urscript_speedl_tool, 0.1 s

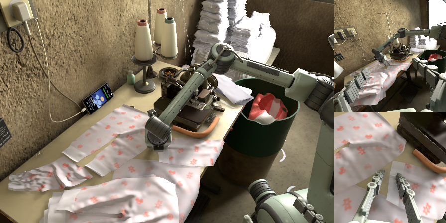R -31 756 701, -4 85 52, 100 0 7, 36. L 216 518 303, -34 7 94, 94 6 34, 116. Camera 1536, 0 65 76, 100 -1 0

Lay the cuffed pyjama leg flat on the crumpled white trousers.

speedl(in_tool([-0.004, 0.000, 0.012, 0.00, 0.00, 0.00]), a=5) # right
rq_move(176) # right
speedl(in_tool([0.000, 0.000, 0.000, 0.00, 0.00, 0.00]), a=5) # left
rq_move(0) # left
